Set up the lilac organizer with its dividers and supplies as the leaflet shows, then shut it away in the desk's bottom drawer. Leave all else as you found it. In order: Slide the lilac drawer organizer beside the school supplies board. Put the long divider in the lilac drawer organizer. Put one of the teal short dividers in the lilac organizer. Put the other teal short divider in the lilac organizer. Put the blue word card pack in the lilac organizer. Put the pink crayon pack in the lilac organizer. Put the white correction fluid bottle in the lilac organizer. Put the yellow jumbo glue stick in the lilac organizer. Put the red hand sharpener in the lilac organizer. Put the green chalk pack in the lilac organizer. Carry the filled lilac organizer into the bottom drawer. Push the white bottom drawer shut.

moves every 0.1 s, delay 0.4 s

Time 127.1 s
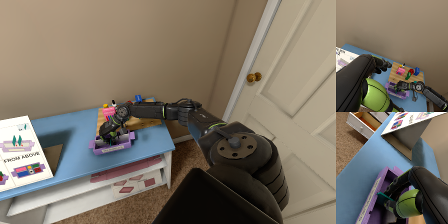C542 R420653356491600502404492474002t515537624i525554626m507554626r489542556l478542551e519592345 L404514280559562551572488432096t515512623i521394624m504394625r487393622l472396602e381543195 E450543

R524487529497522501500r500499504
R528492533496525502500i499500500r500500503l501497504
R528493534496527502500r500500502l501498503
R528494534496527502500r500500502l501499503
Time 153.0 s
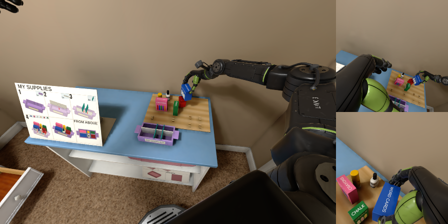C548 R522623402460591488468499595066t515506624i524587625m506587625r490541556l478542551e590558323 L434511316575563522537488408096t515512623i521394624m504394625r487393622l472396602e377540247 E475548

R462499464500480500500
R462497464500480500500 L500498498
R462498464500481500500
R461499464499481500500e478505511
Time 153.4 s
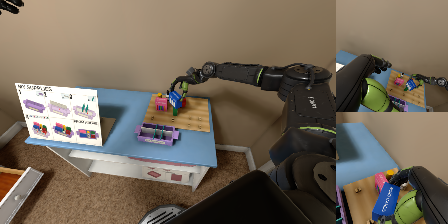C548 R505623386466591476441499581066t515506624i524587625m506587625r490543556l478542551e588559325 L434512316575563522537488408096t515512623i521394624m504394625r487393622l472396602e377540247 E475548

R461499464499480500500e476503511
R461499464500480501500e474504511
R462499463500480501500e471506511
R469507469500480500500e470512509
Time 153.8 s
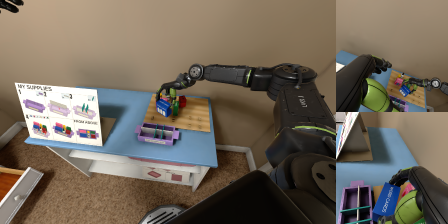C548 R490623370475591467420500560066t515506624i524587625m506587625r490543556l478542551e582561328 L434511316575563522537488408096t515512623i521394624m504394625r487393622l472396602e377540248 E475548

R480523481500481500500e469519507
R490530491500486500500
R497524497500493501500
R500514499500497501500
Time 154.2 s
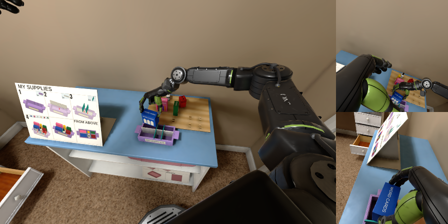C548 R475623356484591461407499537066t515506624i524587625m506587625r490543556l478542551e571562332 L434512316575563522537488408096t515512623i521394624m504394625r487393622l472396602e377540247 E475548

hold
R501500499
hold
hold
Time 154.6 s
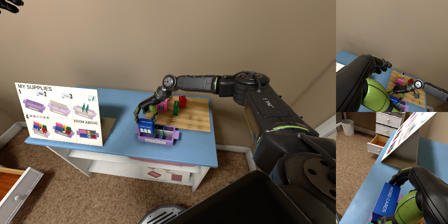C548 R470635351493591458401499516066t515506624i524587625m506587625r490543556l478542551e562570334 L434512316575562522537488408096t515512623i521394624m504394625r487393622l472396602e378540247 E475548

hold
hold
R501499500
hold
hold
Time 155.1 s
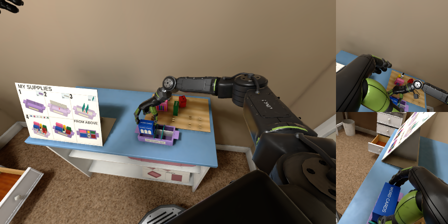C548 R470636351493591458401499515066t515506624i524587625m506587625r490543556l478542551e561571334 L434511316575562522537488408096t515512623i521394624m504394625r487393622l472396602e377540247 E475548

hold
R499500497501501500500
R497502495
R498504496501501500500
R500506498
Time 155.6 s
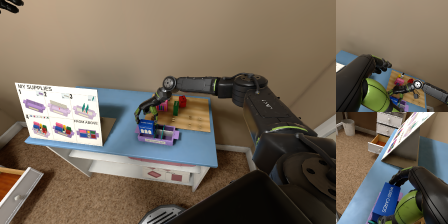C548 R470636351493591458401499515066t515506624i524587625m506587625r490543556l478542551e561571334 L434512316575562522537488408096t515512623i521394624m504394625r487393622l472396602e377540247 E475548

R503506501
R504505502
R503505501
R502508500
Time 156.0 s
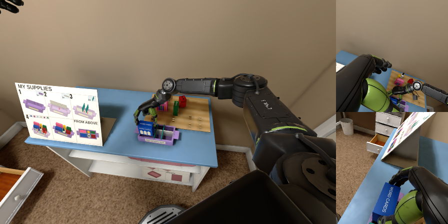C548 R469638350492591459401499517066t515506624i524587625m506587625r490543556l478542551e561572334 L434512316575562522537488408096t515512623i521394624m504394625r487393622l472396602e377540247 E475548

R500512499
R499515498
R500514498
R500511499
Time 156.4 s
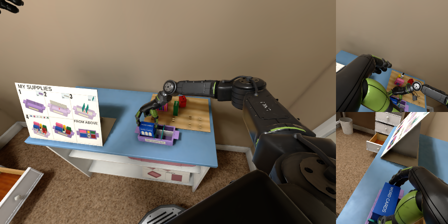C548 R470641351492591459401499517066t515506624i524587625m506587625r490543556l478542551e561574333 L434512316575562522537488408096t515512623i521394624m504394625r487393622l472396602e377540247 E475548

R500509499
R500505499
hold
R501499499
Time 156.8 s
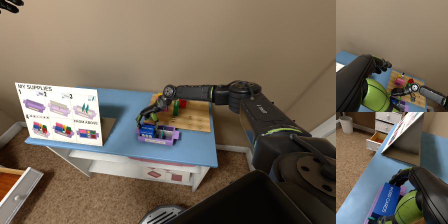C548 R470647351492591459401499517066t515506624i524587625m506587625r490543556l478542551e560578333 L434512316575562522537488408096t515512623i521394624m504394625r487393622l472396602e377540247 E475548

R501499499
hold
Rt501516499i500492500m500493499
R500498499t500505500i500497500m500498500
R500496499t500499500i500501500m500501500
R500490499t500497500i500503500m500503500e500492502
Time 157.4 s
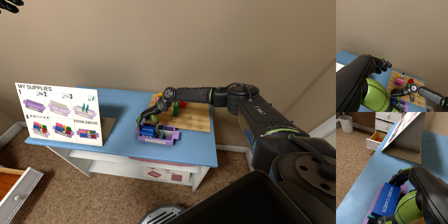C548 R470650351492591459401499517066t515506624i524587625m506587625r490543556l478542551e559579332 L434512316575562522537488408096t515512623i521394624m504394625r487393622l472396602e377540247 E475548

R501483499t500496500i500505500m500505500
R501475501502500500500t501487500i500513500m500514500r500498504l501498503
R503472504505500499500t500489500i500511500m500511500r500499504l500499503
R506476513512500497500r500498507l501498505
R509482521519500496500t500499500r500500504l500499503
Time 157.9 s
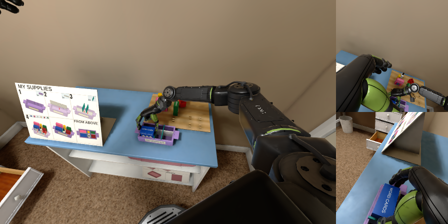C548 R470647351492591459401499517072t514503624i524589625m507590625r490543556l478542551e559578333 L434512316575562522537488408096t515512623i521394624m504394625r487393622l472396602e377540247 E475548

R511485525523500496500r500500503
R512489526524500496500r500500502l500500502e506475502
R511492526524500495500r500500502e502478502
R511495526524500495500r500500502e501484501
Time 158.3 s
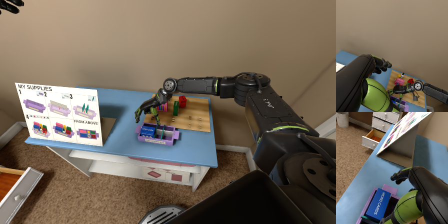C548 R472638356494596472401499517095t515492624i524601625m507601625r490541562l478540556e563571334 L434512316575562522537488408096t515512623i521394624m504394625r487393622l472396602e377540247 E475548

R512498526525499495500l501500501
R512500527525499495500r500499501l501500501
R512500527524500495500r500499501
R512500526524500496500
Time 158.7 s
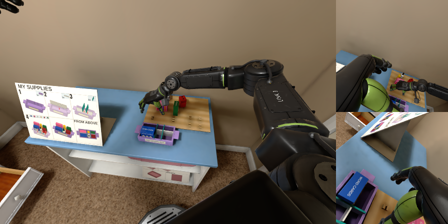C548 R476634367500600503401499516095t515492624i524601625m507602625r490541564l478540558e566560335 L434512316575562522537488408096t515512623i521394624m504394625r487393622l472396602e377540247 E475548

R511500525524500496500
R511501523522500496500
R508500518516500497500
R505500511511499498500
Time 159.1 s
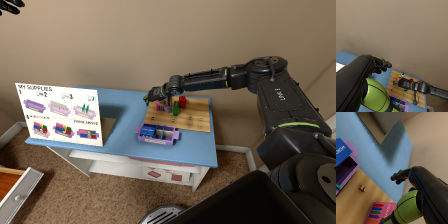C548 R482634382506591542401500515095t515492624i524601625m507602625r490540566l479540559e567558334 L434512316575562522537488408096t515512623i521394624m504394625r487393622l472396602e377541247 E475548

R503499505506499498500
R501498501502500499500
R500498499
hold
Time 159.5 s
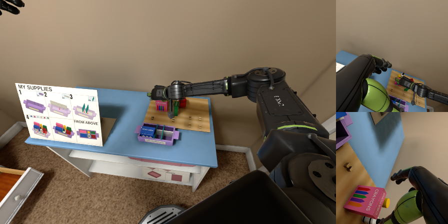C548 R485634392509576565401499515095t515492624i524601625m507602625r490540566l479540559e570565333 L434512316575563522537488408096t515512623i521394624m504394625r487393622l472396602e377541247 E475548

hold
hold
R501507502
R501515506501500500500
R500522510
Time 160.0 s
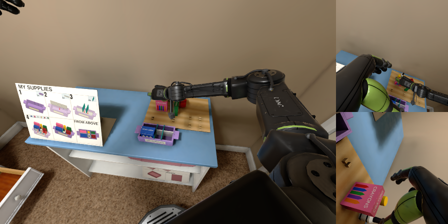C548 R485634393510573567401500514095t515492624i524601625m507602625r490540566l479540559e570567332 L434512316575562522537488408096t515512623i521394624m504394625r487393622l472396602e377540247 E475548

R501524511501500501500
R502520510
R502513508
R501505504
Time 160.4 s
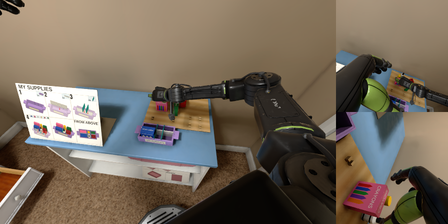C548 R486638395510573568401500514095t515492624i524601625m507602625r490540566l479540559e569569333 L434512316575563522537488408096t515512623i521394624m504394625r487393622l472396602e377540247 E475548

hold
hold
hold
Rt500505500i500495500m500495500
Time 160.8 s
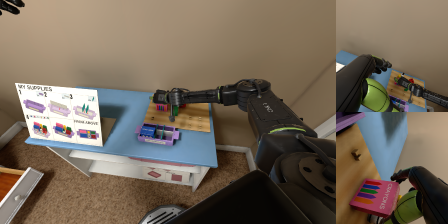C548 R486646399510573568401499515095t515492624i524601625m507602625r490540566l479540559e566575332 L434512316575563522537488408096t515512623i521394624m504394625r487393622l472396602e377540247 E475548

hold
Rt500504500i500496500m500495500
Rt500504500i500496500m500495500
Rt500504500i500496500m500495500
Rt500504500i500496500m500495500
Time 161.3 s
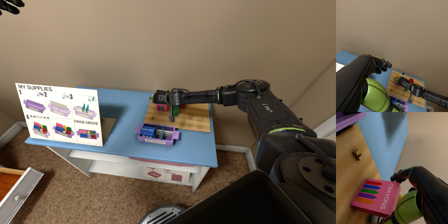C548 R486647400509573568401499514089t515495625i524598626m507599625r490540566l479540559e565575332 L434512316575563522537488408096t515512623i521394624m504394625r487393622l472396602e377540247 E475548

Rt500504500i500496500m500495500
Rt500504500i500496500m500495500
Rt500504500i500496500m500501500
R500499499t500504500i500496500m500502500
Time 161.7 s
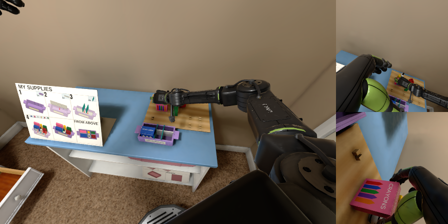C548 R486647400509573568401499514078t515500625i524593626m506593625r490540566l479540559e565575332 L434512316575562522537488408096t515512623i521394624m504394625r487393622l472396602e377540247 E475548

Rt500499500i500501500m500499500
Rt500506500i500497500m500495500r500500499
Rt501514500i499493500m500491499r500500497l500500498
Rt501519499i499490500m500490499
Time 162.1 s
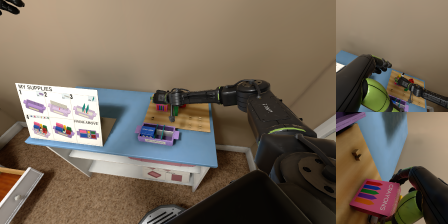C548 R486647400509573568401499514071t515504625i524589626m506591625r490540566l479540559e565575332 L434512316575562522537488408096t515512623i521394624m504394625r487393622l472396602e377540247 E475548

R501497499r500500497l501500497
R500491499t501519499i499489500m500489499r500500497
R499483497l501501498
R496474490r500500497l500500498
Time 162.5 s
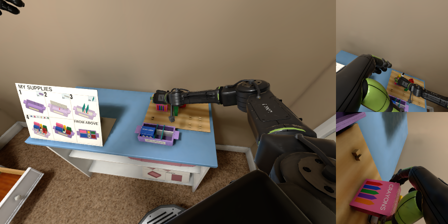C548 R486647400509573568401499514068t515506625i524589625m506589625r490540565l479540559e565575332 L434512316575562522537488408096t515512623i521394624m504394625r487393622l472396602e377540247 E475548

R494467482l500500498
R491464474t500520499r500501497l500500498
R488464469e504482502
R486471464i500490500r500501498l500501498e501486502
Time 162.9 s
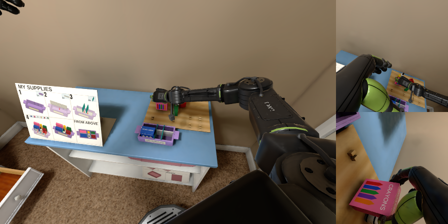C548 R486642399509573568401499515067t515506625i524588625m507588625r490540561l479540555e566573332 L434512316575563522537488408096t515512623i521394624m504394625r487393622l472396602e377540247 E475548

R485481459499501499500
R484491456
R483497455r500501499l500501499
R483500456
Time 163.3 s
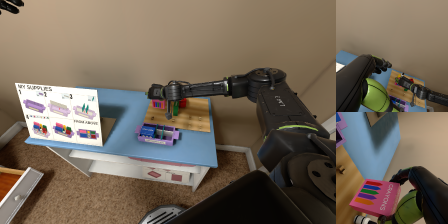C548 R481627388509572569401499514067t515506625i524588625m507588625r490541558l479540553e570565333 L434512316575562522537488408096t515512623i521394624m504394625r487393622l472396602e377540247 E475548

R486501461499501500500
R491506474m499490499r499501499
R496510489
R499508496
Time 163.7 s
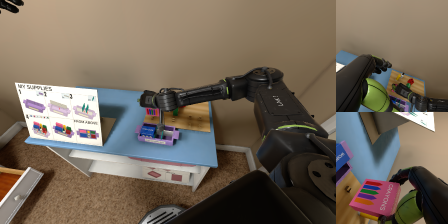C548 R475624369510573568401499515067t515506625i524588625m507588625r490541557l478541551e568565333 L434511316575562522537488408096t515512623i521394624m504394625r487393622l472396602e377540248 E475548

hold
hold
hold
R497502500501500499500e493498502
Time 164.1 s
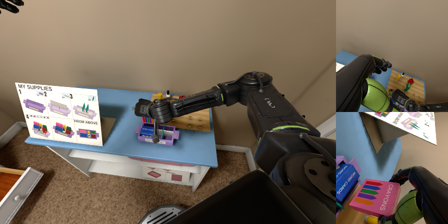C548 R471627360511573567401500516067t515506625i524588625m506588625r490542556l478542551e564569334 L434512316575562522537488408096t515512623i521394624m504394625r487393622l472396602e377540248 E475548

R494507501
R495512501500500499500
R499516500
R501513499
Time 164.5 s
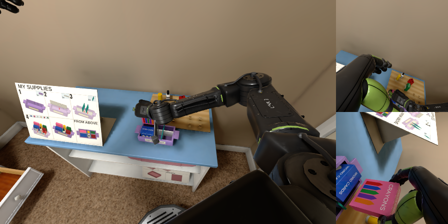C548 R471628360511573567401500516067t515506625i524588625m506588625r489542556l478542551e564570334 L434512316575562522537488408096t515512623i521394624m504394625r487393622l472396602e377540248 E475548

R502509498
R502505497
R503505495
R503507496
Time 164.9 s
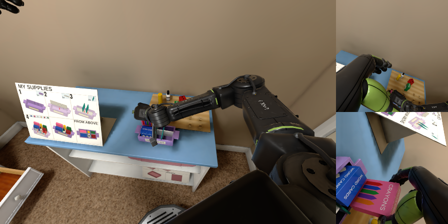C548 R470634360512573567401501516067t515506625i524588625m506588625r489542556l478542551e561572334 L434512316575562522537488408096t515512623i521394624m504394625r487393622l472396602e378540247 E475548

R502508499
R500512500
R500515500
R500514500
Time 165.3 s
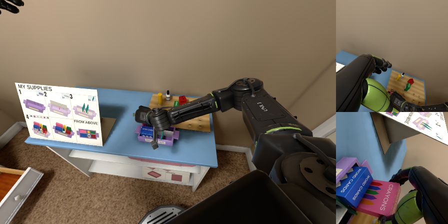C548 R470637359512573567401501516067t515506625i524588625m506588625r489542556l478542551e561575334 L434512316575562522537488408096t515512623i521394624m504394625r487393622l472396602e377540248 E475548

R501512500
R500508499
R500505499e496502500
Re497499501
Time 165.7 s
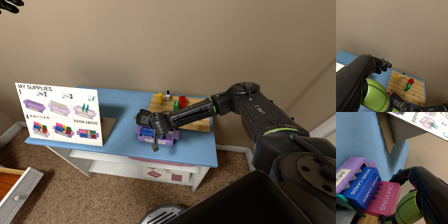C548 R470643360512573567401501516067t515506625i524588625m506588625r489542556l478542551e560578333 L434512316575562522537488408096t515512623i521394624m504394625r487393622l472396602e377540248 E475548

hold
hold
Rt500515499i499493500m500492499
R501497499t500505500i500498500m500497500
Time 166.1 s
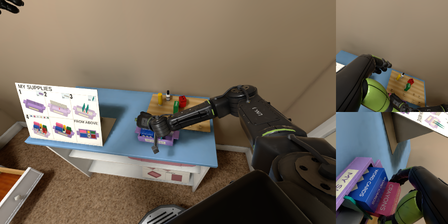C548 R470647360512573567401501516067t515506625i524588625m506588625r489542556l478542551e559580332 L434512316575562522537488408096t515512623i521394624m504394625r487393622l472396602e377540248 E475548

R501490499t500499500i500501500m500501500
R501481500t500497500i500503500m500503500
R501473502499502502500t500495500i500505500m500505500
R504470506497504504500t500494500i500506500m500507500r500500503l500498504
R510473515494509509500m500505500r500499504l500499503
